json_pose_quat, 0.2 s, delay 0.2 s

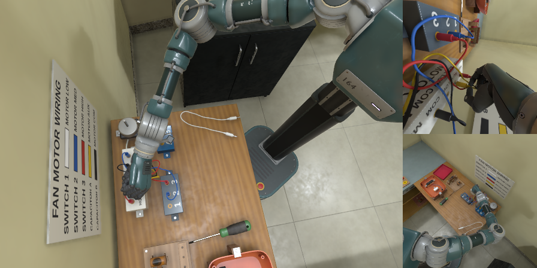R 672 -219 100, 80 -18 -57, 25 97 4, 0, tips 18 38 105, 20 54 106, 7 43 71, -10 40 63, -21 40 57. Base. Camera 578 -34 865, -25 -22 -94, -77 64 6
{"arm": {"position": [0.672, -0.219, 0.100], "rotation": [0.460, 0.124, 0.878, -0.040], "gripper": 0.000, "thumb": [0.018, 0.038, 0.105], "index": [0.020, 0.054, 0.106], "middle": [0.007, 0.043, 0.071], "ring": [-0.010, 0.040, 0.063], "little": [-0.021, 0.040, 0.057]}, "base": [0.000, 0.000, 0.000]}

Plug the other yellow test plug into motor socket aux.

{"arm": {"position": [0.671, -0.219, 0.092], "thumb": [0.018, 0.042, 0.104], "index": [0.020, 0.049, 0.105], "middle": [0.007, 0.043, 0.066], "ring": [-0.010, 0.040, 0.059], "little": [-0.021, 0.040, 0.054]}}
